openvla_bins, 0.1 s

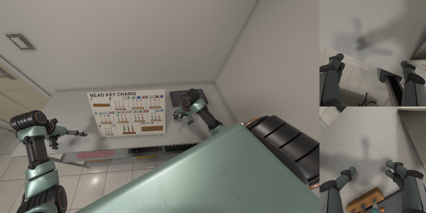R 152 91 721, 0 58 81, -87 -40 29, 68, tips 0 -48 146, 12 37 147, -12 37 147. L -512 194 611, 0 58 81, 90 -36 26, 126, tips 0 75 145, 12 -74 147, -12 -74 147. Base. Camera 1486, 0 -58 -81

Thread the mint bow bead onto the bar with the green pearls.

125 126 128 128 128 128 100 128 130 128 128 125 128 128 125 128 128 128 128 128 128 128 255 128 128 128 128 128 128 128 128 128 128 128 128
